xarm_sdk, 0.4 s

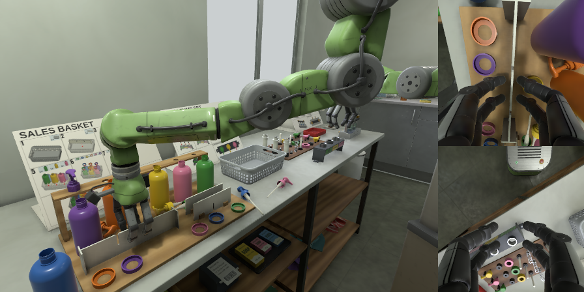R 528 -192 1039, 0 0 -100, 0 100 0, 41, tips 18 -29 147, 18 28 147, -18 28 147, -18 -28 147. L 181 657 898, 1 0 -100, 87 49 0, 18, tips 19 17 147, 18 -17 147, -18 -17 147, -18 17 147. Base. Camera -348 569 1276, 92 -22 -31, -23 -97 0
right.set_servo_cartesian([527.6, -191.7, 1038.8, -179.9, -0.1, 180.0])
right.set_gripper_position(275)
right.move_thumb(18.4, -28.7, 146.7)
right.move_index(18.4, 28.1, 146.9)
right.move_middle(-18.4, 28.1, 146.9)
right.move_ring(-18.4, -28.1, 146.9)
left.set_servo_cartesian([180.8, 656.8, 898.1, 179.8, 0.3, 119.6])
left.set_gripper_position(118)
left.move_thumb(18.7, 16.7, 146.9)
left.move_index(18.4, -16.9, 146.9)
left.move_middle(-18.4, -17.3, 147.3)
left.move_ring(-18.4, 17.4, 147.4)
base.move(0.0, 0.0, 0.0)

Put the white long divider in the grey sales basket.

right.set_servo_cartesian([527.7, -191.9, 1038.8, -179.9, -0.1, 180.0])
right.set_gripper_position(279)
right.move_thumb(18.4, -28.8, 147.3)
right.move_index(18.4, 28.4, 147.0)
right.move_middle(-18.4, 28.4, 147.0)
right.move_ring(-18.4, -28.4, 147.0)
left.set_servo_cartesian([180.9, 656.9, 898.2, 179.7, 0.3, 119.6])
left.set_gripper_position(0)
left.move_thumb(18.7, 6.1, 146.9)
left.move_index(18.4, -8.2, 146.8)
left.move_middle(-18.4, -6.8, 147.1)
left.move_ring(-18.4, 6.9, 147.2)
base.move(0.1, 0.0, 0.0)
